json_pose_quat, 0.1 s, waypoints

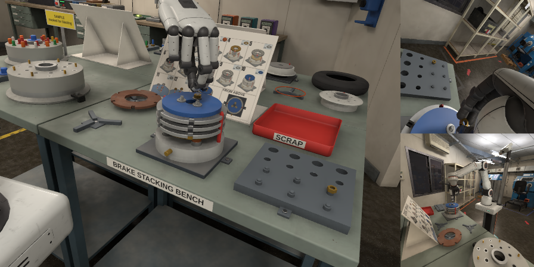R 512 -203 1073, -6 -6 -100, -69 -72 8, 9, tips 21 51 176, 33 80 177, 9 82 178, -14 61 80, -31 59 72. Base. Camera -93 -377 1264, 86 22 -46, 28 -96 7
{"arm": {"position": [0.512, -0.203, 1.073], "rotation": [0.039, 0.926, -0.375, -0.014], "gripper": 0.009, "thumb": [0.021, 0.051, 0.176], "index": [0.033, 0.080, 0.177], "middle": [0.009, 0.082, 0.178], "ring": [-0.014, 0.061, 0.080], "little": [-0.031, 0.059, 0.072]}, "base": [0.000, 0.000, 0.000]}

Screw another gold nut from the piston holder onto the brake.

{"arm": {"position": [0.527, -0.167, 1.063], "rotation": [0.029, 0.928, -0.372, -0.016], "gripper": 0.000, "thumb": [0.021, 0.059, 0.173], "index": [0.033, 0.077, 0.176], "middle": [0.009, 0.078, 0.176], "ring": [-0.015, 0.061, 0.080]}}
